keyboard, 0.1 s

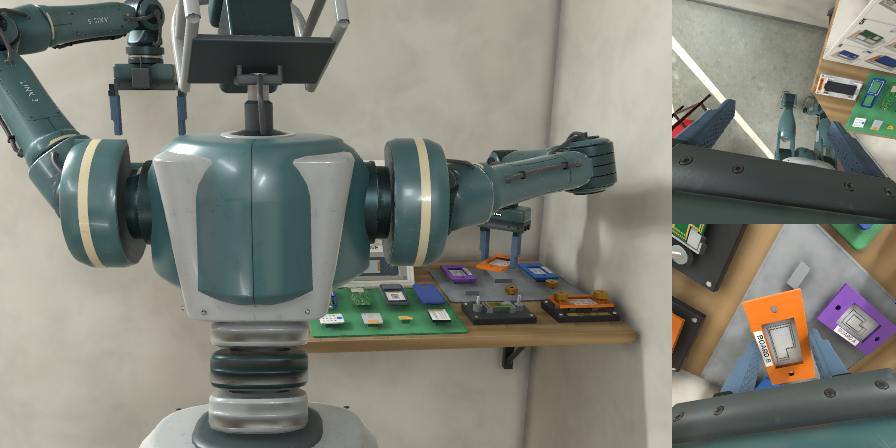R 356 391 1293, 1 100 1, -80 0 60, 55. L -356 106 1205, 0 100 0, 100 0 4, 110. Base. Camera 1312, 0 23 97, 100 -1 0

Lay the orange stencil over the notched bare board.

R> a5 s23 e8 x9
